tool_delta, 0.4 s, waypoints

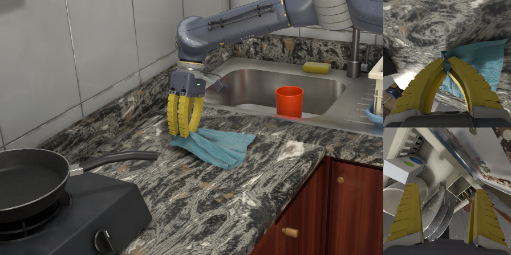R 684 442 1496, 0 100 0, 99 0 11, 110. L -59 619 1276, -17 93 -31, 46 36 81, 3. Camera 1575, -2 43 90, 100 6 0

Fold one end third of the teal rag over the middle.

R499500500 L500499499501500500502
